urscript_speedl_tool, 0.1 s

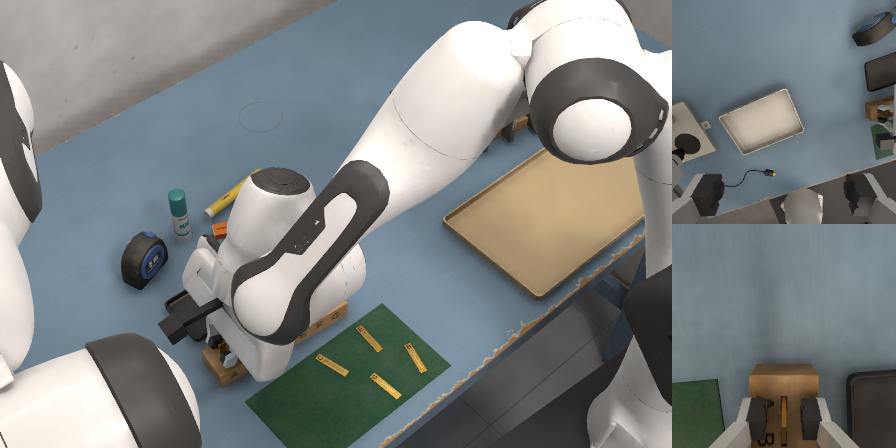R -140 1088 724, -30 93 -21, -58 0 81, 22. L -429 802 697, 2 99 10, 93 -6 36, 80. Camera 1138, 1 76 66, 100 -1 0

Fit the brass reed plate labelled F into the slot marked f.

speedl(in_tool([0.000, 0.000, 0.000, 0.00, 0.00, 0.00]), a=5) # right
rq_move(255) # right
speedl(in_tool([0.000, 0.000, 0.000, 0.00, 0.00, 0.00]), a=5) # left
rq_move(0) # left
